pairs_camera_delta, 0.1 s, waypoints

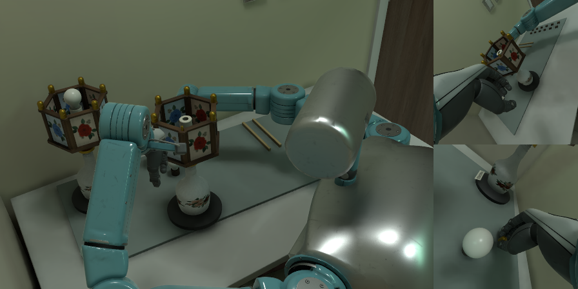R -175 44 1435, 5 80 60, -100 9 -4, 6, tips 16 37 124, 24 59 125, 6 57 125. L -119 60 949, 5 79 60, -2 61 -80, 24, tips 15 -27 124, 24 -66 125, 6 -66 125. Base. Camera 927, -5 -80 -60

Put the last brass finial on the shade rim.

R: position x=-2 y=-40 z=-30 rotation rx=+0.0 ry=+0.1 rz=+0.1 grip=-6 thumb thumb_x=+1 thumb_y=+10 thumb_z=-3 index index_x=-1 index_y=-5 index_z=-2 middle middle_x=+0 middle_y=-3 middle_z=-2 | L: position x=-1 y=+0 z=+0 grip=+1 thumb thumb_x=+0 thumb_y=+1 thumb_z=+0 index index_x=+0 index_y=-1 index_z=+0 middle middle_x=+0 middle_y=-1 middle_z=+0 | base forward=+0 left=+0 turn_left=+0.0
